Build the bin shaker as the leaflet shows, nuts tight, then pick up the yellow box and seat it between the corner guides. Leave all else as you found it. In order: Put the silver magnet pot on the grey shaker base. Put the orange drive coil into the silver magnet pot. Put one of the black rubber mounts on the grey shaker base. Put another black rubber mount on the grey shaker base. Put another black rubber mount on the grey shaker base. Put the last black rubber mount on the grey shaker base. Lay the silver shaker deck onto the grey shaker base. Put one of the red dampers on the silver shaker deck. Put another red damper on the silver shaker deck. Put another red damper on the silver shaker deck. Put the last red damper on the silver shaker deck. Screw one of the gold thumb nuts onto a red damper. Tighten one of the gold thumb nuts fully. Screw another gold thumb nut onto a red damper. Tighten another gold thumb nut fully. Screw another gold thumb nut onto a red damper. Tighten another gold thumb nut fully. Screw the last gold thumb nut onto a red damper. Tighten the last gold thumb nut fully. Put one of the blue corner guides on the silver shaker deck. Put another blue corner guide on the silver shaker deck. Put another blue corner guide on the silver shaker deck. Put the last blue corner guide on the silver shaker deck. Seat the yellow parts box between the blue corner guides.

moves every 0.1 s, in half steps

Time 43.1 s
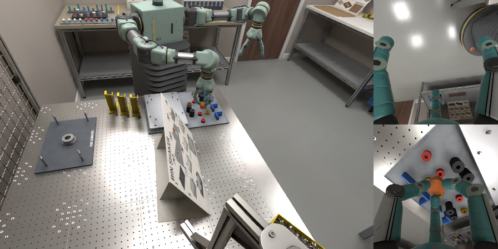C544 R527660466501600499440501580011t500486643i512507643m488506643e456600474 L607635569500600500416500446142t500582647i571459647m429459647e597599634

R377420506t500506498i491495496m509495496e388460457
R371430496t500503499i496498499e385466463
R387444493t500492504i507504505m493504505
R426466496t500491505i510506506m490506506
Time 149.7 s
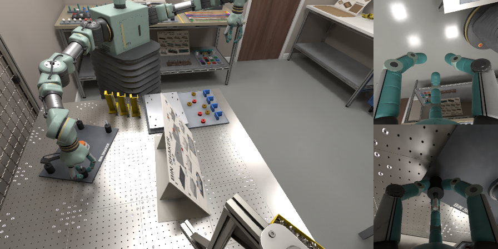C544 R404678365500600499505501600025t500479646i518510646m482510646e374607429 L572615561500600500416500445037t500527646i523487647m477487646e534578617

Rt500497500i503502500m497502500
Rt500497500
hold
Rt500498500i502501500m498501500
R499492504i502501501m498501501
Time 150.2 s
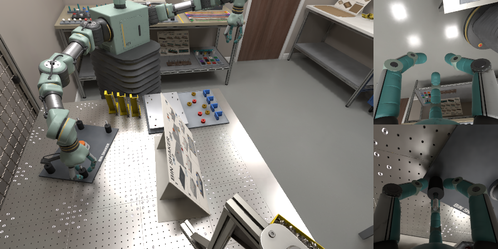C544 R404678365500600499505501600032t500476646i521512646m479511646e375607429 L572615561500600500416500445037t500527646i523487647m477487646e534578617

R499470504t500498501m498501501
R499444506
R505418515500498498500i500501500
R514404530500494498500t500496500i503502500m497503500
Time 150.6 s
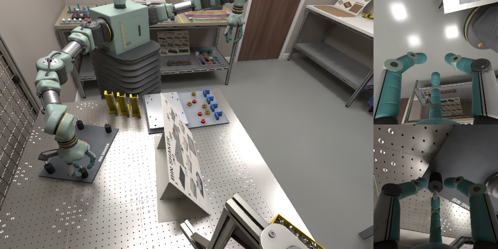C544 R405671365500600499505501600035t500474647i522513647m478512647e372604429 L572615561500600500416500445037t500527646i523487647m477487646e534578617

R532418561500488498500t500488500i511506500m489507500
R550438590498482498500t500481500i518510500m483510500e449466508
R563456614500480498500t500476500i522513500m478513500
R569460623499478496500t500475500i523514500m477513500
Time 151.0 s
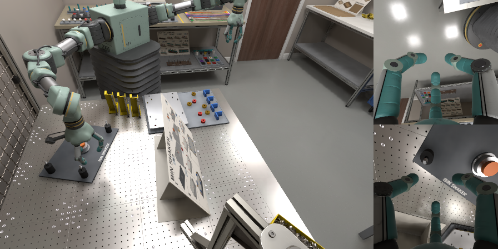C544 R412660377501600498496503600073t500454647i539522647m462522647e363598431 L572615561500600500416500445037t500527646i523487647m477487646e534578617

R571460625499476496500t500475499i524514499m476514499
R571458625499476496500t500474499i523513499m477513499
R571458625499476496500t500483500i518510499m482510499
R571458625502476498500t500489500
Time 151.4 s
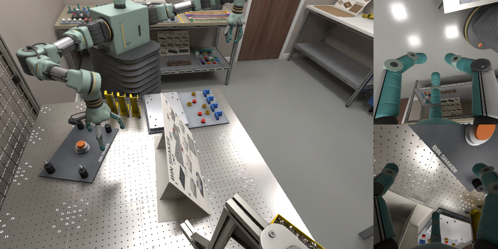C544 R424653397504600497483504598139t500422647i567539647m433539647e359596431 L572615561500600500416500445037t500527646i523487647m477487646e534578616

R571456623502476498500
R571456623502476498500
R569458623501476496500
R569460623501476496500e554476494
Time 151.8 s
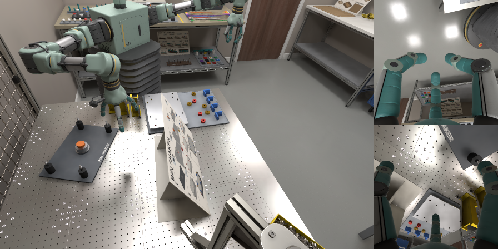C544 R437647417506600497470504595142t500418647i571541646m429541646e364593431 L572615561500600500416500445037t500527646i523487647m477487646e534578616

R569462625501474496500
R571462625501474496500
R571466625501476496500
R571470625501476496500
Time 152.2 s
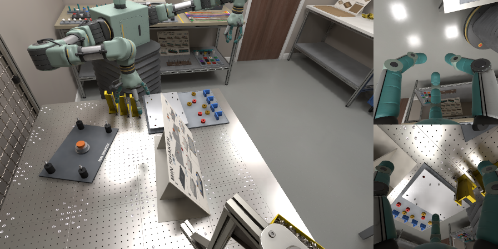C544 R448642435508600498458505590142t500418647i571541646m429541646e375589430 L572615561500600500416500445037t500527646i523487647m477487646e534578616

R571478625502476498500
R571484627501474496500
R573494626501476496500
R571506625501476496500
